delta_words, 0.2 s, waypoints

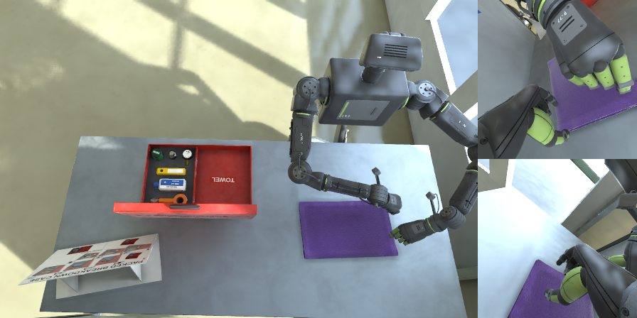R 643 1377 385, 1 100 2, 100 -1 -3, 35, tips 15 12 125, 15 81 125, 6 43 74, -10 40 66, -21 39 59. L 681 1365 255, -1 99 -11, 98 3 18, 35, tips 15 -12 124, 15 -81 125, 6 -44 74, -10 -40 66, -21 -39 60. Base. Camera 2278, 2 92 40, 100 -2 0

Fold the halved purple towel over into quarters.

R right 36 down 6 away 6 tipnear 1 ccw 3 open 1t500500500i500500500m500500500r500500500l500500500 L left 6 down 16 near 38 tipnear 7 cw 10 tipright 2t500500500i500500500m500500500r500500499l500500500 B501500500
